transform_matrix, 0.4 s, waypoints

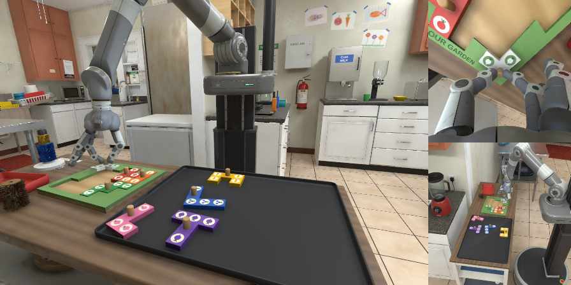R 418 -401 49, 4 -6 -100, 49 -87 7, 8, tips 0 -16 176, 30 98 175, 0 15 177, -30 103 174. Base. Camera 1046 170 292, -94 -24 -25, -24 97 -3
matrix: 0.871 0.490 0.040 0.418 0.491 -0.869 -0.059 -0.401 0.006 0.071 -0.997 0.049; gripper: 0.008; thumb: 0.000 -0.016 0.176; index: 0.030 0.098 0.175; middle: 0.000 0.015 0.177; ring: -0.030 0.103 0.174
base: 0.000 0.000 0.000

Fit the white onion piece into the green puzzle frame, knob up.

matrix: 0.870 0.491 0.038 0.419 0.492 -0.868 -0.058 -0.401 0.005 0.069 -0.998 0.058; gripper: 0.000; thumb: 0.000 0.002 0.167; index: 0.030 0.098 0.176; middle: 0.000 -0.011 0.164; ring: -0.030 0.108 0.170
